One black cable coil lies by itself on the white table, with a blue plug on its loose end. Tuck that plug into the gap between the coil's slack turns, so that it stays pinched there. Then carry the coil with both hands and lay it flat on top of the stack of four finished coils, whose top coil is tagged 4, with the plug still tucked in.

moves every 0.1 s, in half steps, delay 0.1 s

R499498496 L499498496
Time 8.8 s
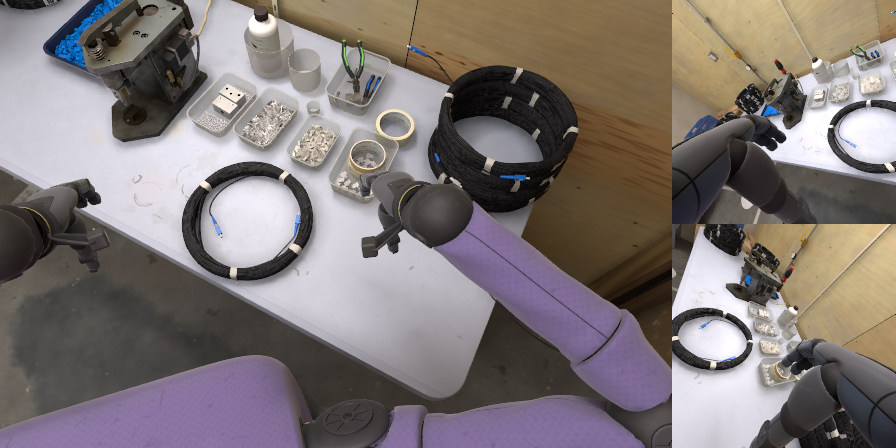C564 R518658333501600499470501595083t517489604i526592607m507592607e578619257 L416644321500600500529500404083t517511604i526408607m507408607e351612271

R500504498e502514510 L498506498e499526515
R498518500e504538518 L498520500e498570537
R498536500e504556518 L496538503e501602553
R498542500e502556512 L496544501e505608552
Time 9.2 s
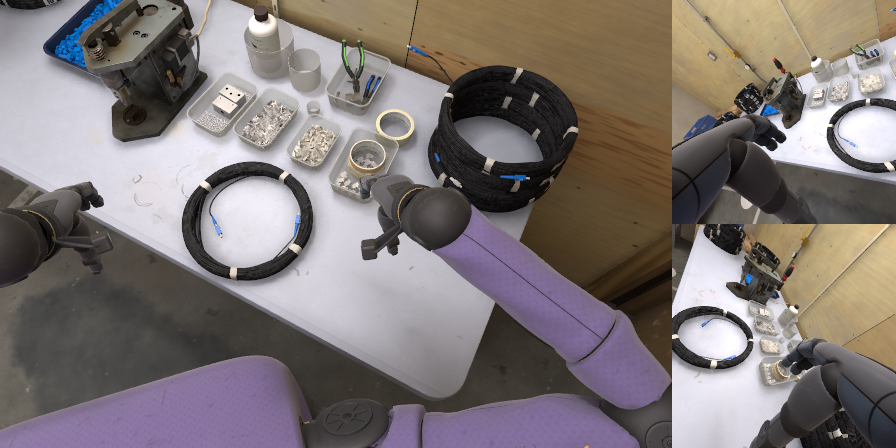C564 R518662333500600499470501595083t517489604i526592607m507592607e579623258 L416648321500600500529500404083t517511604i526408607m507408607e351618275

R499534496e499548506 L499536496500500500500e509596545
R500520492e498538502 L500520492e514572536
R500504492e498522502 L500504492e508536519
R501496494
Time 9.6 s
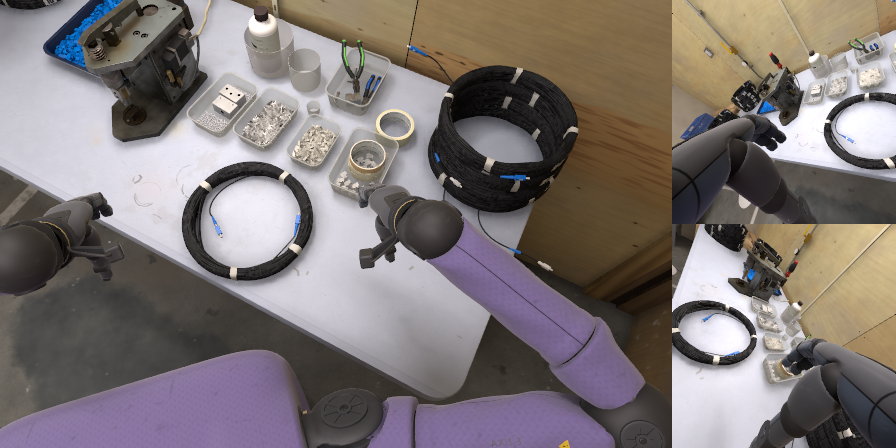C564 R518669333500600499470501595083t517489604i526592607m507592607e579633259 L416655321500600500529500404083t517511604i526408607m507408607e353638285

hold
hold
hold
E497498
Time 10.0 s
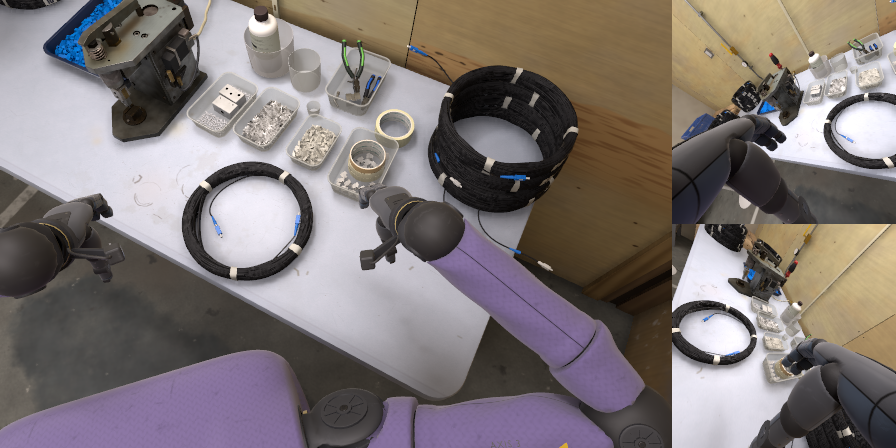C564 R518668333501600499470501595083t517489604i526592607m507592607e579634258 L416654321500600500529500404083t517511604i526408607m507408607e353639285

E482487
E464475
E457469
E467477
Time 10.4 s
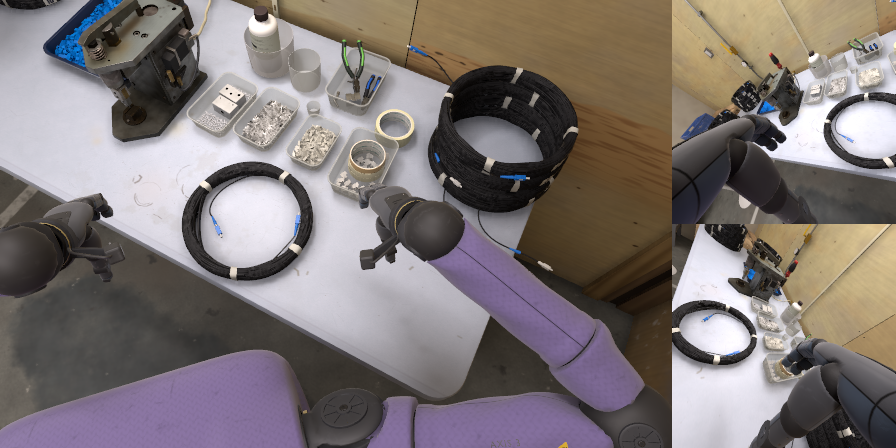C564 R518668333500600499470501596083t517489604i526592607m507592607e579634258 L416655321500600500529500404083t517511604i526408607m507408607e353639285

hold
hold
hold
hold
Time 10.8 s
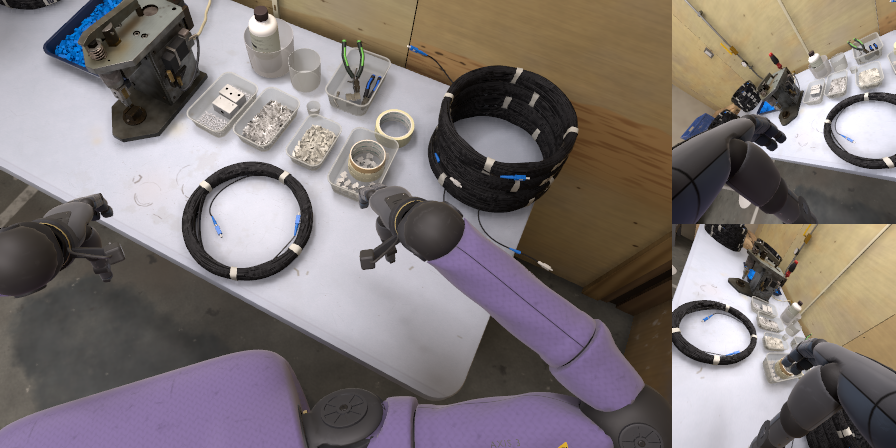C564 R518668333500600499470501596083t517489604i526592607m507592607e579634258 L416655321500600500529500404083t517511604i526408607m507408607e353639285

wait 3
Re506518515
Re510536526
Re512542530
Re509540529
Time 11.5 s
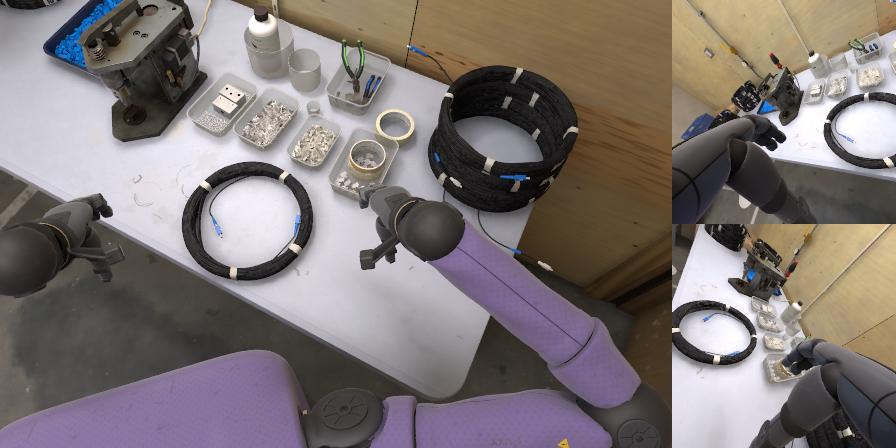C564 R518668333500600499470501596083t517489604i526592607m507592607e580638260 L416655321500600500529500404083t517511604i526408607m507408607e353639285

Re507538527
R493500499500496500500t500510501i500489500m500489500e504536531 L499502496502502499500t500490501i500511500m500511500
R482506503500490500500t500511501i500488500m500488500e500530539 L500512494504510500500t500489501i500512500m500512500e486508497
R466512507500480500500t500513501i500489500m500489500 L500526494506518500500t500487501i500511500m500511500e472510490
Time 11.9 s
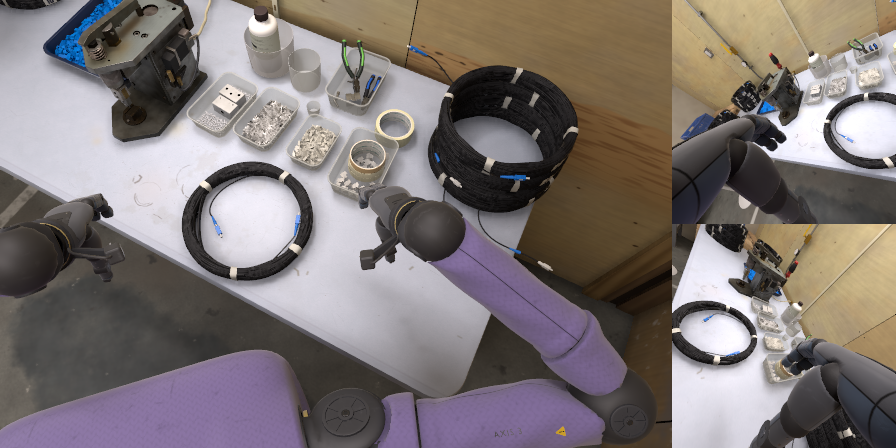C564 R518669333500600499469501595083t517491605i526590607m507590607e582645265 L416655321500600500529500404083t517509605i526410607m507410607e353639285

R453520512500472500500t500512500i500489500m500489500 L499540492508526499500t500498500i500501500m500499500e461514483
R444524516500468500500t500513500i500488500m500488500 L501548491510530498500t500494500i500504500m500502500e456524483
R440526516502464499500t500512500i500488500m500488500 L502550488512532497500t500496500i500505500m500505500e455536484
R440526518502462499500t500511500i500488500m500488500 L500552489512534497500i500504500m500504500
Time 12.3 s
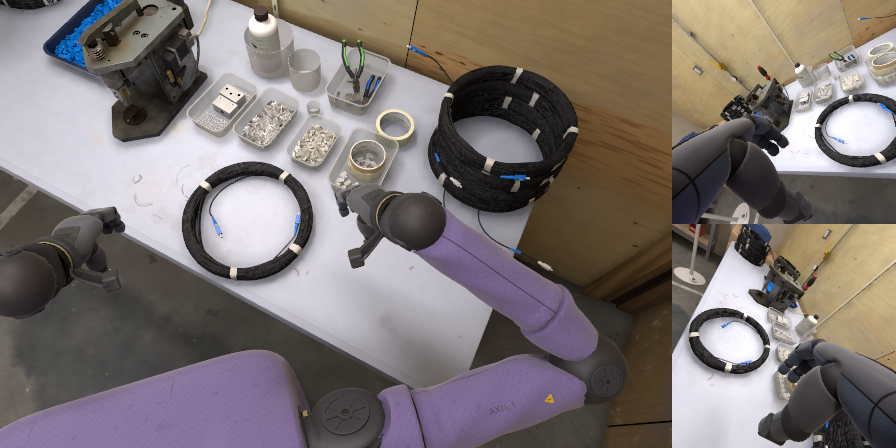C564 R509673336500600499452501588051t517507606i526574607m507574607e580654278 L417663320501600506511506401064t517499606i526419607m507419607e346642282

R440524518500464500500t500510500i500488500m500488500e458568584 L500552489510534498500t500499500i500500499m500500499
R438524517500464500500t500509500i500494500m500494500e455558574 L500552489510534498500t500495500i500502500m500501500
R438526517500464500500t500502500i500494500m500494500 L500552489512534497500t500499500m500502500
R438526517500464500500t500503500 L500554489512534497500t500497500i500503500
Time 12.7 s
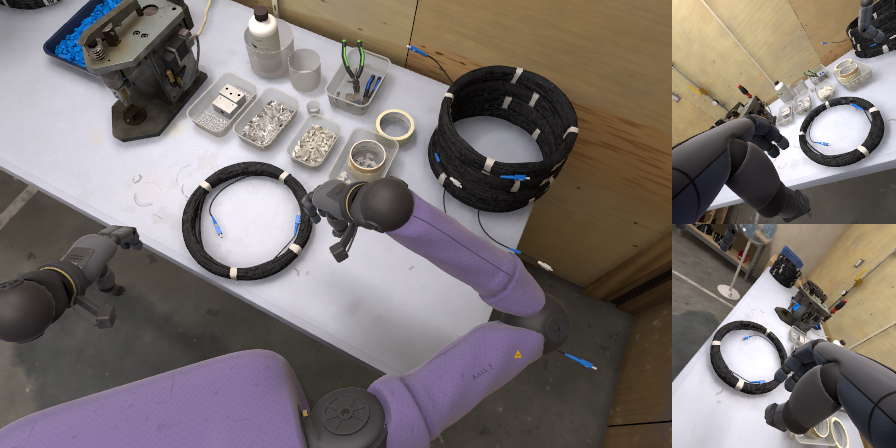C564 R496679341500600499430501571025t517520606i526560607m507560607e572668295 L417675318505599513486514402057t517494606i526422606m507422606e337652279

R438526518502462499500t500501499i500498499m500498499 L500554489510534498500t500502500i500501500
R440526518502462499500t500506499i500496499m500498499 L500552489510532498500
R440526518500464500500t500501500i500499500m500499500 L500552489512532497500
R438526518501464502500t500503500i500496500m500498500 L500552489512534497500
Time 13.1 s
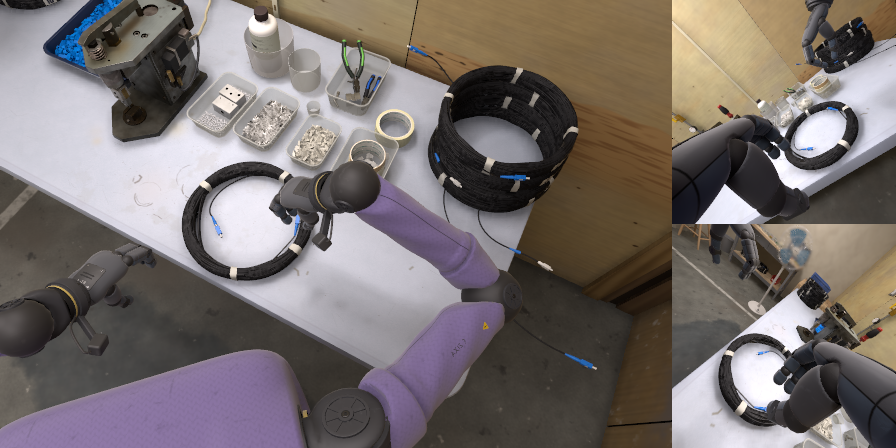C564 R482685345501600500413501549018t517523605i526557606m507557606e561677307 L418687316511598519462522410054t517494606i526425607m507425607e330664273

R438524517501464502500t500499500i500501500m500501500 L501550491510532498500
R440524516500464500500i500501500m500501500 L501540491507526497500
R440526518500464500500 L500528494506520498500
R438526518501464502500 L500516496504512499500
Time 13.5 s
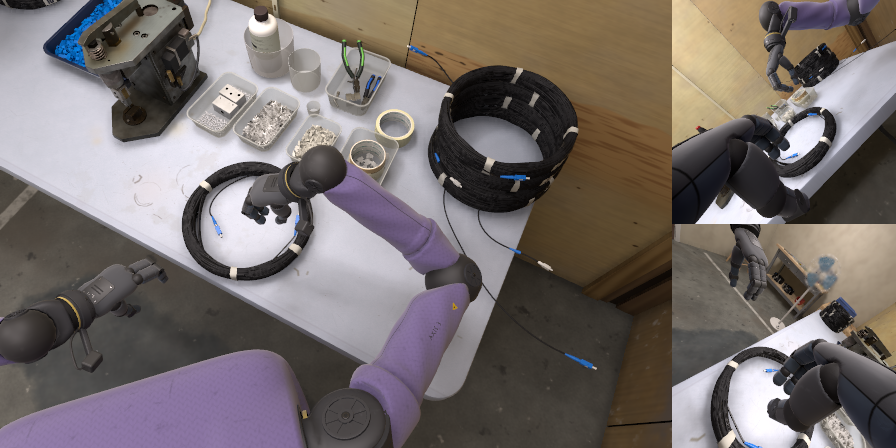C564 R469692349501600499403501523017t517524605i526556606m507556606e548683316 L418698315518596523443529423055t517495606i526425607m507425607e324673266

R440526518501464502500
R440526518502464499500 L501500497
R440524518502464499500
R438524517501464502500
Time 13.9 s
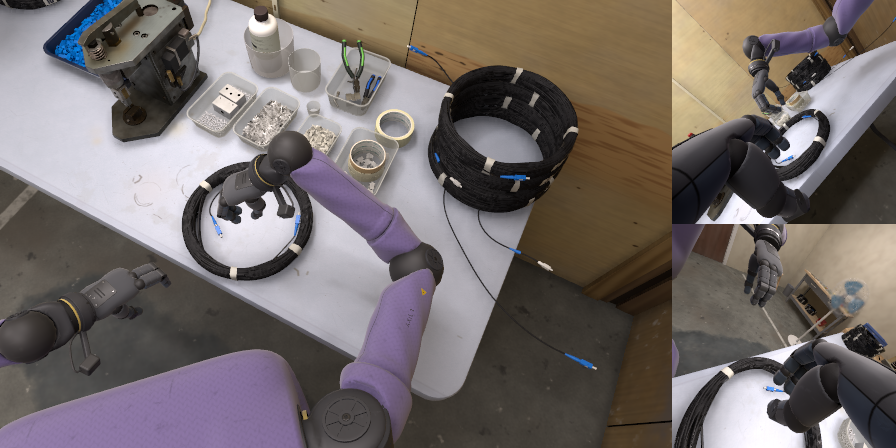C564 R456698354500600500400500496017t517523605i526556606m507556606e534687323 L418700315520595524439531427055t517495606i526425607m507425607e323675264

R440526516501464502500 L499498498
R442526517500464500500
R444522516500466500500
R451518513503470501500
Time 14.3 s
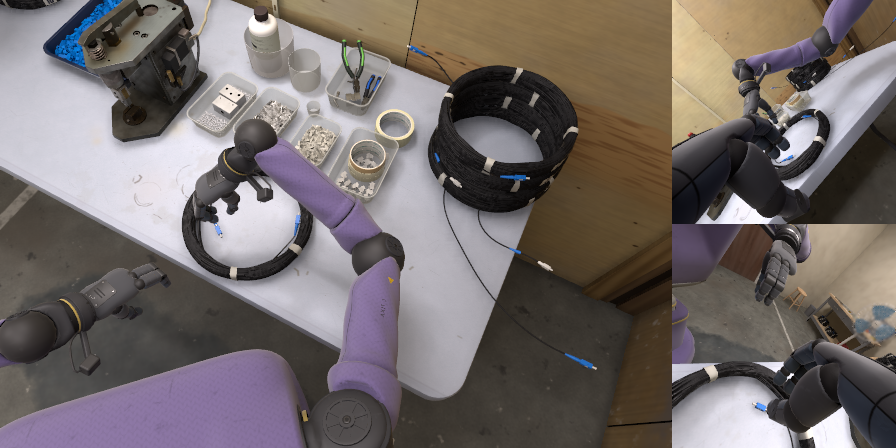C564 R441705359500600499406500466017t517523605i526556606m507556606e513686328 L418700315520595524440531426055t517495606i526425607m507425607e323675264

R465514510503478501500
R478508505500488500500
hold
hold
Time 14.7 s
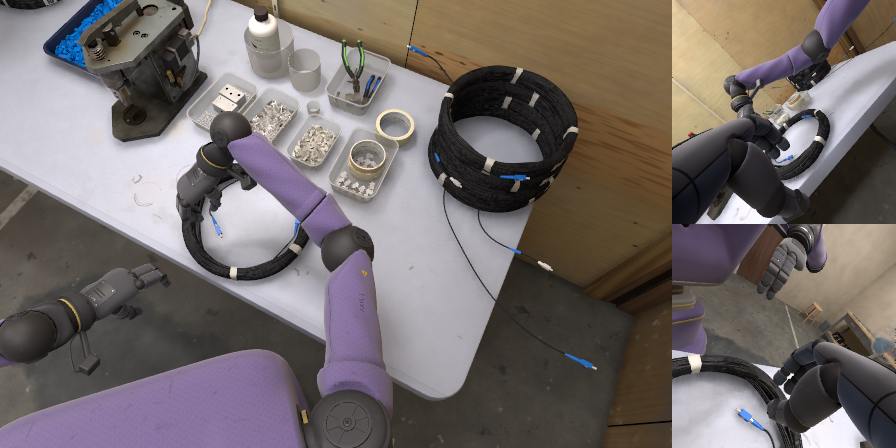C564 R435708361500600499412500453017t517523605i526556606m507556606e506685329 L418700315520595524440531426055t517495606i526425607m507425607e323675264

hold
hold
hold
R503496497 L501496497
hold
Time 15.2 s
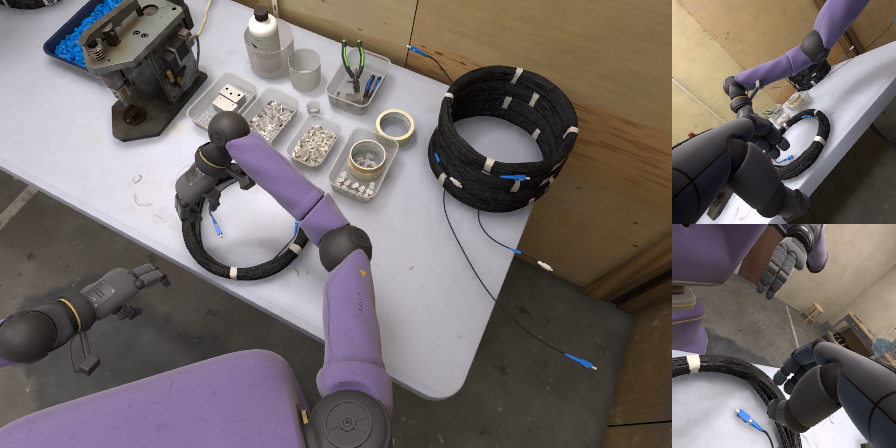C564 R435708361500600499412500453017t517523605i526556606m507556606e505684329 L418700315520595524440531426055t517495606i526425607m507425607e323675264

R501496497 L503496497
hold
hold
R503516497501498502500
